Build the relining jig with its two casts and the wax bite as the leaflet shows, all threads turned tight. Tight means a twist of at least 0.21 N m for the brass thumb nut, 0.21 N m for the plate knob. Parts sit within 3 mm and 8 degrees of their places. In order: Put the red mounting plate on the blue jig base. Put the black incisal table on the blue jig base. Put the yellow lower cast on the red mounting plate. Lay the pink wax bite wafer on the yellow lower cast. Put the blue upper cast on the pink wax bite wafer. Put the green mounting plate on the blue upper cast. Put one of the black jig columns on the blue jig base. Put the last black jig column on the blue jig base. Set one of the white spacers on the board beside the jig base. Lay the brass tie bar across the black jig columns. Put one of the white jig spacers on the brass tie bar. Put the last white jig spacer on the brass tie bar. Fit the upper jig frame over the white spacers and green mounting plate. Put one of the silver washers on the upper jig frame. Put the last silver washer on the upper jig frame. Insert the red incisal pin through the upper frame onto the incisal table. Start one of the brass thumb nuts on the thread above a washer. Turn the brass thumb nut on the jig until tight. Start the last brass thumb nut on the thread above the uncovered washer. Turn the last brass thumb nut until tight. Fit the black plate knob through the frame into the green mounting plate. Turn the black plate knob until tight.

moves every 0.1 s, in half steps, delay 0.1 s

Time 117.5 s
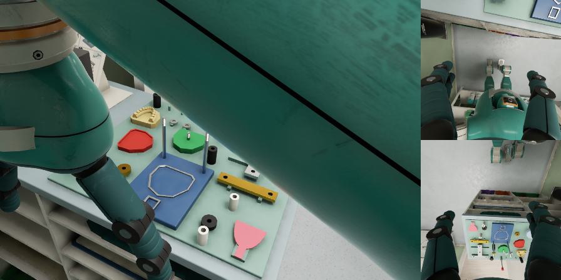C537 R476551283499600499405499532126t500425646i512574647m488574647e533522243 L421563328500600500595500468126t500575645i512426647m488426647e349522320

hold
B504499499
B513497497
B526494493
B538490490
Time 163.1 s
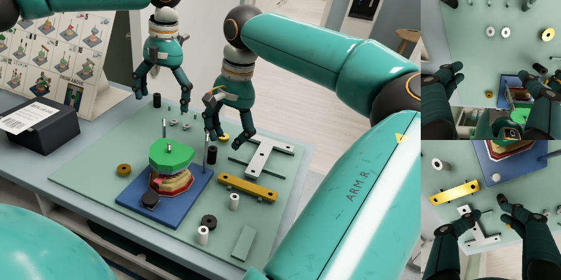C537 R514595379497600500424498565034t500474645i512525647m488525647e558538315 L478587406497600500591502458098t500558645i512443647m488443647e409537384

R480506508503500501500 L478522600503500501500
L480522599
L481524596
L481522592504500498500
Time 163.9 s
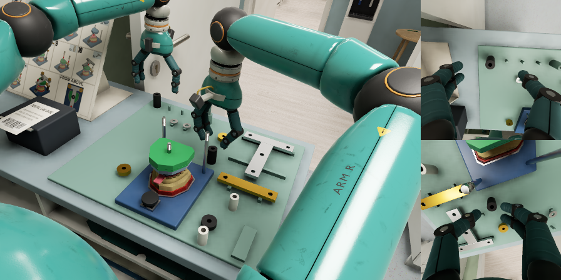C537 R510596380497600502424497565034t500474645i512525647m488525647e555538319 L470595441498600502591503458098t500558645i512443647m488443647e420548387

hold
hold
R499518503t500504500i500495500m500496500 Lt500493500i500504500m500503500
R497534503t500505500m500495500 Lt500485500i500512500m500511500
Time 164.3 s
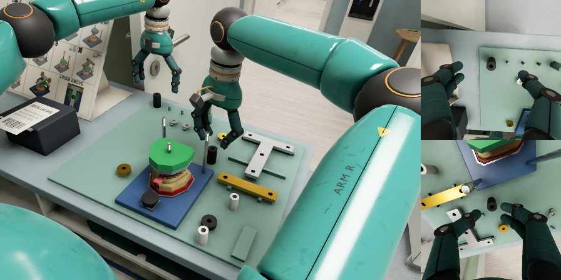C537 R510596380497600502424497565034t500474645i512525647m488525647e555538319 L470595441498600502591503458098t500558645i512444647m488443647e420548386

R496538502498500501500t500505500i500494500m500495500 Lt500487500
R498528501t500505500i500494500m500495500 Lt500493500i500512500m500511500
R500520500t500505500i500494500m500495500 L500500500t500497500i500512500m500511500
R500512500t500505500i500494500m500495500 Lt500498500i500512500m500511500
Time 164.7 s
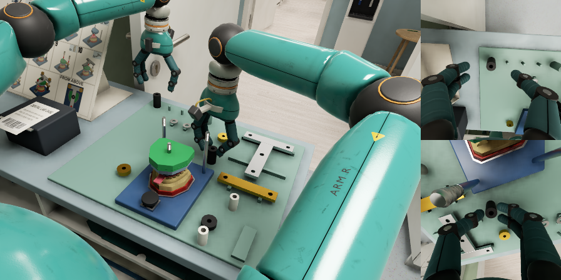C537 R510603381497600501424497565021t500481645i512518647m488519647e556542320 L470595441498600502591503458072t500545646i512457647m488455647e420548386

Rt500505500i500494500m500495500 Lt500495500i500512500m500512500
Rt500505500i500494500m500495500 Lt500492500i500512500m500512500
Rt500501499i500498499m500499499 Lt500489500i500505500m500511500
Rt500505498i500496498m500497499 Lt500488500i500505500m500506500
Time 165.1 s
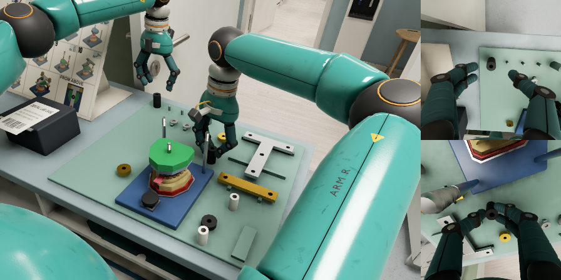C537 R510604381497600501424497565013t500484646i512513648m488515647e556542320 L470595441498600502591503458051t500538646i512471647m488469647e420548386

Rt500509496i500493496m500494497 Lt500499500i500502500
Rt500511495i500491496m500492497 Lt500497499i500506499m500505499
Rt500510496 Lt500496500i500502500m500502500
R500498500t500510496 Lm500501500
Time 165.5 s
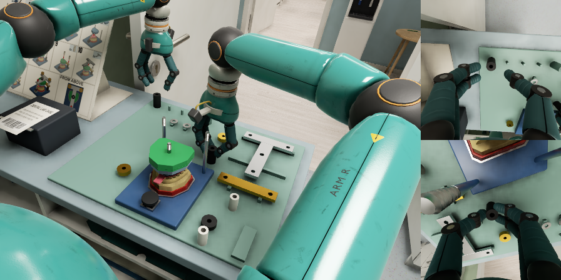C537 R510604381497600501424497565011t500485645i512513646m488514646e556542320 L470595441498600502591503458039t500532645i512476646m488475647e420548386

R500484500 Lt500496500i500499500
R500462500 Lt500497499i500502499m500502499
R500434500e488468492 Lt500498500i500499500m500499500
R500410500e483458490 Li500499500m500499500
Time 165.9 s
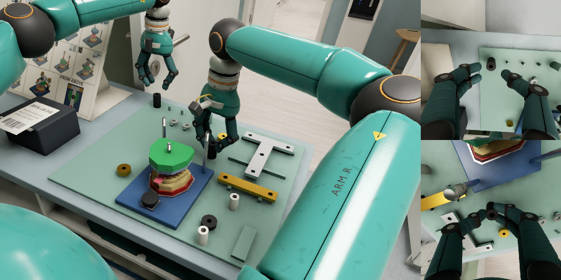C537 R510599381496600501424497565011t500485645i512513646m488514646e555541320 L470595441498600502591503458033t500526645i512476646m488476646e420548386

R498400490e485456484
R495400476e488458481
R490412459e496460474
R484428446e505464465
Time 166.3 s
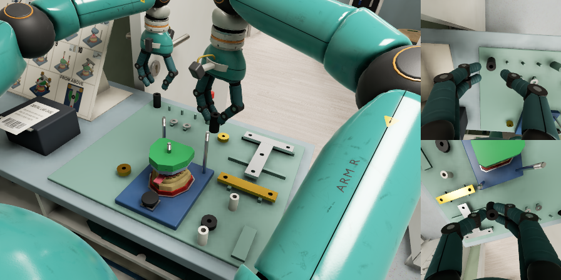C537 R509578377496600501424497565011t500485645i512513646m488514646e553532316 L470595441497600502591503458034t500526645i512475646m488475647e420549387

R484460446e510474470
R490488459
R494500479
R498500494
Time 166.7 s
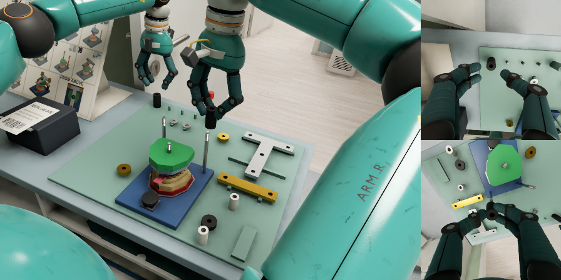C537 R506571367497600501424497565011t500485645i512513646m488514646e554526310 L470595441498600502591503458034t500526645i512475646m488475647e420548386

hold
hold
R498508501501500502500
R496516500
R496522500501500502500
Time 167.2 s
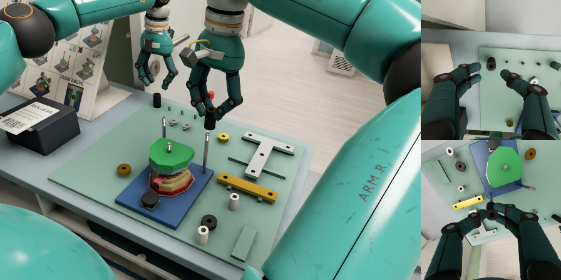C537 R506571367496600501424496565011t500485645i512513646m488514646e555527310 L470595441498600502591503458034t500526645i512475646m488475647e420548386

R498528501
R500544500
R500560500
R500570500e513522506
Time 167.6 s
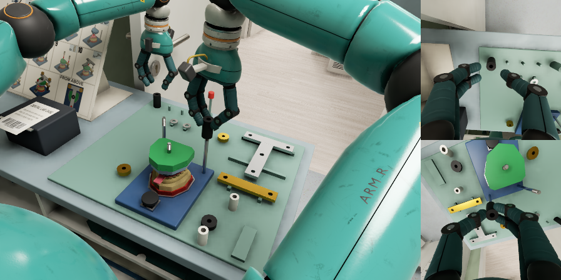C537 R505578367495600501424496565011t500485645i512513646m488514646e557529311 L470595441498600502591503458034t500526645i512475646m488475647e420548386

R500574500e511522506
R497574499e512526508
R497570499e512528508
R497550499e509520505
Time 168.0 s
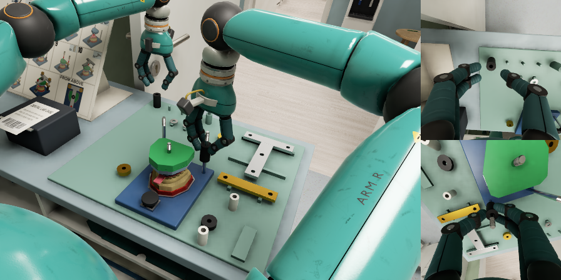C537 R505594367496600501424496565011t500485645i512513646m488514646e559535312 L470595441498600502591503458034t500526645i512475646m488475647e420548386

R497530499e502512506
R497512499e501504502
Re500500500
hold
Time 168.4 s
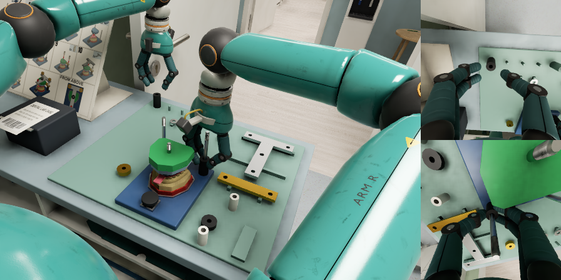C537 R505601367496600501424496565011t500485645i512512646m488514646e560538313 L470595441498600502591503458034t500526645i512475646m488475647e420548387

hold
R498502501t500505498i500496499m500496499 L500520500t500495500i500504500m500505500
Rt500501500i500499500m500499500 L499540498
Rt500499500i500502500m500502500 L498544501501498502500t500495500i500504500m500505500
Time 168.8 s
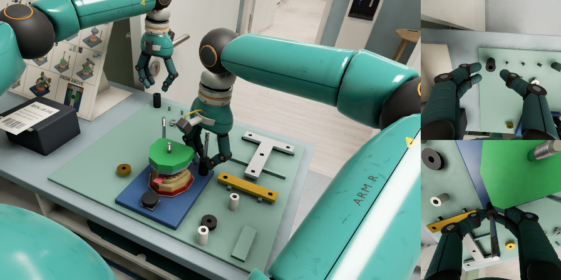C537 R505601367495600501424496565011t500485645i512513646m488514646e560538313 L470598441497600502591503458029t500523645i512477646m488477647e420549387

R499500498t500498500i500503500m500503500 L498532501t500495500i500504500m500505500
R499486498t500497500i500504500m500504500 L500522500500500500500t500495500i500504500m500505500
R500466500t500492500i500509500m500509500 L500512500t500495500i500504500m500505500
R503438501t500492500i500509500m500508500 L500506500t500495500i500504500m500505500
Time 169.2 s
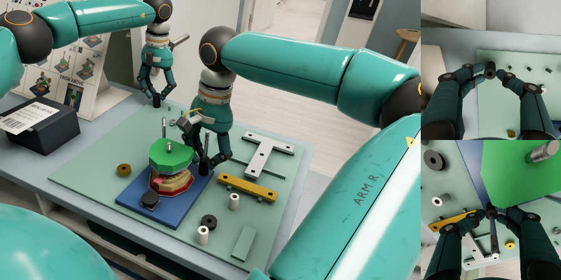C537 R505599367495600501424496565018t500481645i512516646m488517646e560537313 L470604441497600502591504458018t500517645i512482646m488483647e418552388

R506418498i500507500 Lt500501500i500504500m500501500
R510410487500496500500i500504500e495464476 Li500504501
R519416477500490500500e502466469 Li500505500
R528444463500486500500 Lt500494498i500501499m500504499
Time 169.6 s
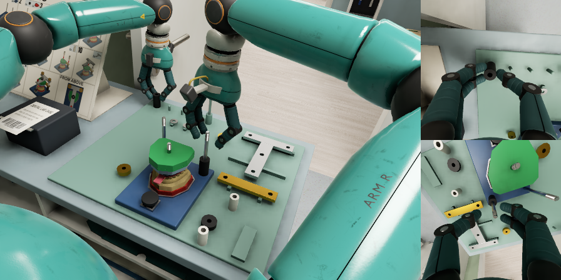C537 R506582365495600502423495563033t500474645i512524646m488524646e559532310 L470605441497600502591504458016t500518646i512485647m488484647e418553388

R535478453499482498500 Lt500489497i500502498m500507498
R540522445499480498500 Lt500492498i500501499m500504499
R539552443500478500500 L500498500i500504498m500505498
R535574449500482500500 L500484500t500493497i500505498m500507497
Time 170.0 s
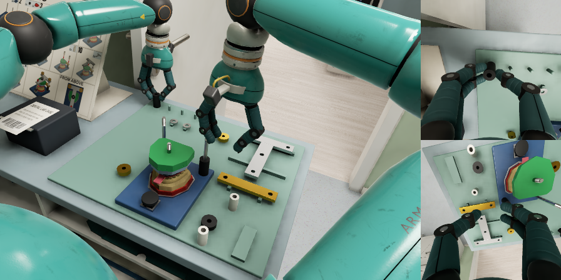C537 R514581354496600501415496552033t500474645i512525647m488525646e566531301 L470605441497600502591504458014t500515645i512485647m488485647e418552388

R529580460499486498500e536530466 L500468496
R517566474499490498500e521520478 L504454479t500492497i500505498
R508544484500494500500 L509444458
R503522492 L514440434m500508497
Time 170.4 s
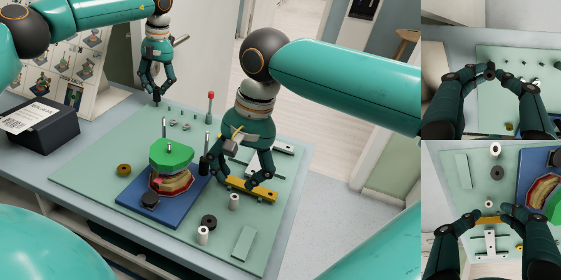C537 R519596347496600501410496544033t500474645i512525647m488525646e574537293 L471598438497600502591504458013t500515645i512485646m488485647e417550387

L518438417e471450486
L519444408e474452485
R500500500 L518448406t500491496i500506498e481458484
L520452406t500490496i500507498m500509497
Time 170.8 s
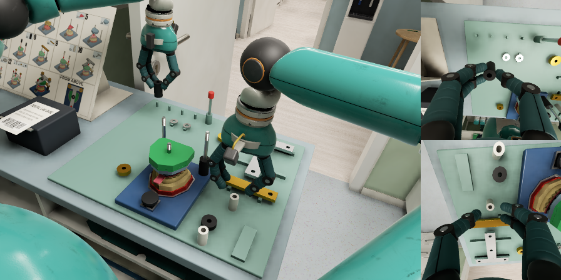C537 R520597346496600501410496543033t500474645i512525647m488525646e575538293 L474585420497600503591504458013t500515645i512485646m488485646e411540385

L521454403
L520458401498500501500
L520462401t500490496
L522468400
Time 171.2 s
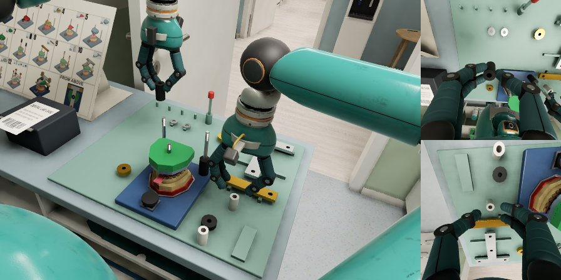C537 R520597346496600501410496543033t500474645i512525647m488525646e575539293 L479576399497600503591504458013t500515645i512486646m488485646e409532381

L521476403
L517486424
L511494448e508482488
L505498474
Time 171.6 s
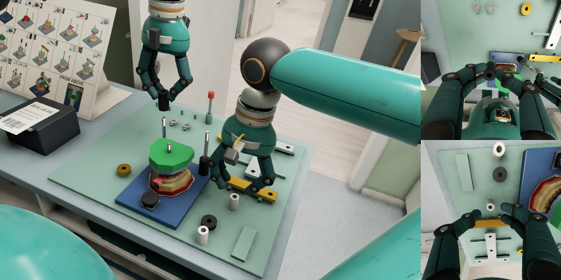C537 R520597346496600501410496543033t500474645i512525647m488525646e575538293 L483571381497600503591504458013t500515645i512486646m488485646e412527378

hold
hold
hold
Rt500502500i500498500m500498500 L501506502499500503500
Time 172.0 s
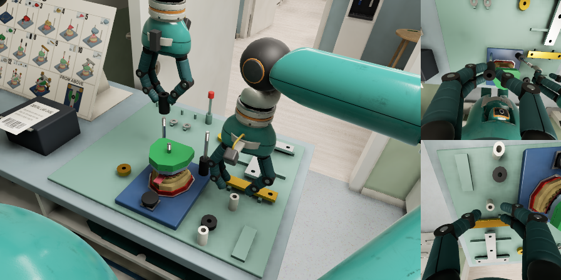C537 R520597346496600501410496543033t500474645i512525647m488525646e575538293 L483571379497600502591504458013t500515645i512486646m488485646e412526377

Rt500503500 L501514502498500505500
Rt500502500 L501518502
Rt500503499i500497499m500497499 L501520502
Rt500500501i500499500m500499500 L500528500
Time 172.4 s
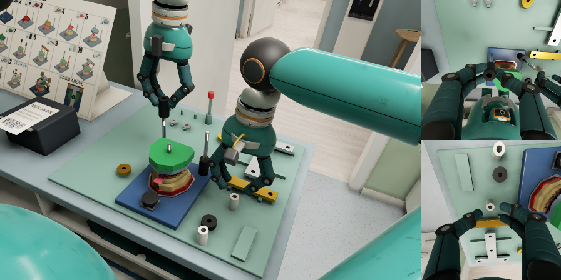C537 R520597346496600501410496543029t500477645i512523646m488523646e575538293 L483574379495600501591505458013t500515645i512486646m488485646e413527378

L500538500
Rt500499501m500501501 L500550500
L498562501
L498568501
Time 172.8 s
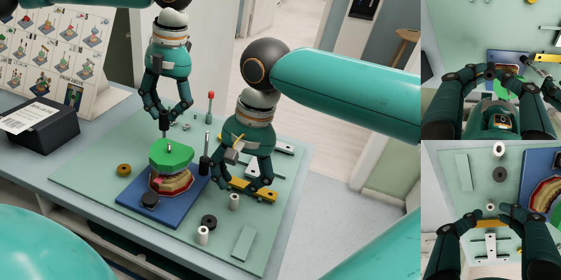C537 R520597346496600501410496543029t500476646i512522646m488523647e575538293 L483583379495600501591506458013t500515645i512486646m488485646e413530380

L501566502
L501562502e500520511
L500558500e499518509
L498540501e500514506
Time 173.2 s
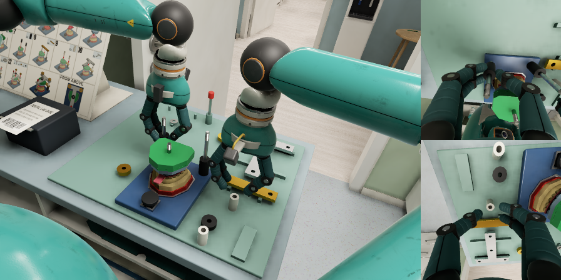C537 R520597346496600501410496543029t500476646i512522646m488523647e575538293 L483597379494600502591506458013t500515645i512486646m488485646e412536383

L498526501e500510504
hold
hold
Lt500492497
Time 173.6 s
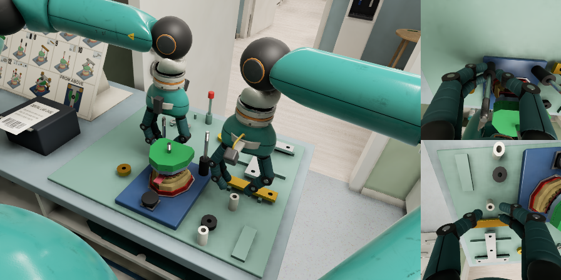C537 R520597346496600501410496543029t500476646i512522646m488523647e575538293 L483602379495600501591505458013t500515645i512486646m488485646e412538384

Lt500494498i500505498m500507498
R500504500t500506499i500496500m500495499 Lt500495498i500503498m500506498
R500520500498498501500m500494499 L501502502t500498499i500501499m500502499
R502534499t500506500i500495500m500495500 Lt500501500i500499500m500499500
R503536501t500505500i500495500m500496500 Lt500502500i500498501m500498500
R502530499t500505500i500495500m500496500 L500500500t500503500i500497500m500497500
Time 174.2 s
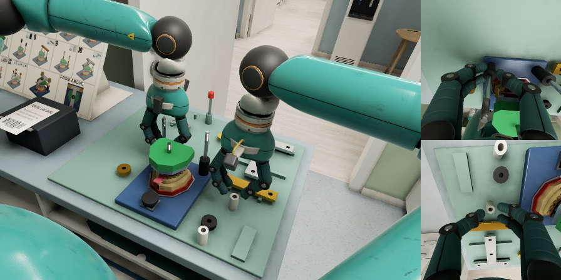C537 R520601346496600500410496542019t500482645i512518646m488518646e575540293 L483602379495600501591505458015t500517645i512485646m488484647e412538384

R500520500t500505500i500495500m500495500 L500486500t500504500i500495500m500496500
R500512500t500505500i500495500m500496500 L501472502t500507500i500492500m500492500
R500506500t500502500i500495500m500496500 L503462512t500506500
Rt500502499i500499500m500499500 L503462529499500498500i500495500
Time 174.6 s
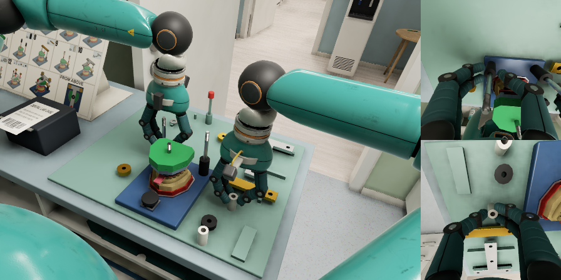C537 R520606346496600500410496543009t500487646i512513647m488514647e576542294 L483599380495600502591506458025t500521645i512480646m488480647e412537383

Rt500505498i500497499m500497499 L502466558t500502500
Rt500508496i500495497m500495497 L494472582499500498500
Rt500509496i500494497 L474480584500500496500
Rm500494498 L450486574500500496500e450502505
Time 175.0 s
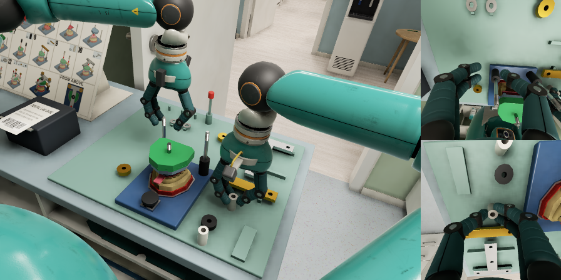C537 R520606346496600500410496543007t500488645i512512647m488513646e576542294 L483592391496600501591504458033t500526645i512475646m488475647e412537383

Ri500494498 L429490553500500496500
R500498500 L418492531
R501482502 L432498513
R501464508 L454500504500500500500
